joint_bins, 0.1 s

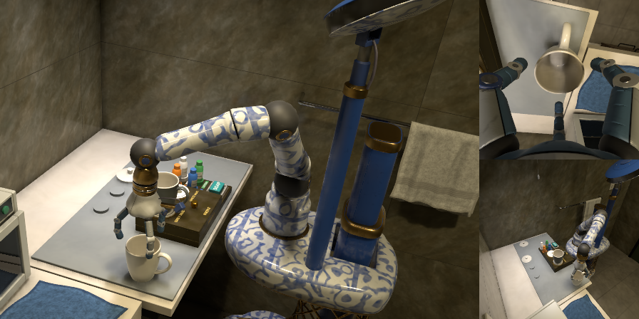R joints -87 34 -56 94 30 68 -45, 376 350 956, 0 0 -100, 35 94 0, 108, tips 0 -62 147, 53 31 147, -53 30 147. Torso joints 473. Base. Camera -69 1313 1798, 19 -85 -48, -95 -28 11

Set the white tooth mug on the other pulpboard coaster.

129 129 130 130 129 125 127 194 128 128 128 128 128 128 128 128 128 128 128 128 128
